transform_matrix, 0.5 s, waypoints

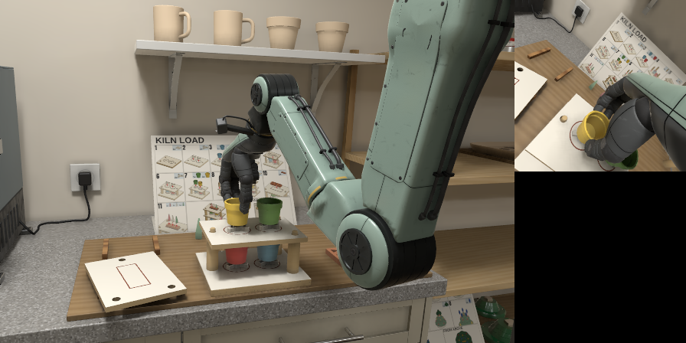R 403 -354 179, -1 0 -100, 59 -81 0, 48, tips 19 21 149, 31 88 150, 8 88 150, -14 51 68. Base. Camera 176 490 426, 21 -96 -20, -97 -22 4
matrix: 0.808 0.590 -0.005 0.403 0.590 -0.808 0.001 -0.354 -0.004 -0.004 -1.000 0.179; gripper: 0.048; thumb: 0.019 0.021 0.149; index: 0.031 0.088 0.150; middle: 0.008 0.088 0.150; ring: -0.014 0.051 0.068
base: 0.000 0.000 0.000

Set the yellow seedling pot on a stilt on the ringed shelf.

matrix: 0.817 0.577 -0.006 0.403 0.577 -0.817 0.004 -0.354 -0.003 -0.007 -1.000 0.177; gripper: 0.050; thumb: 0.019 0.020 0.149; index: 0.031 0.090 0.150; middle: 0.008 0.090 0.150
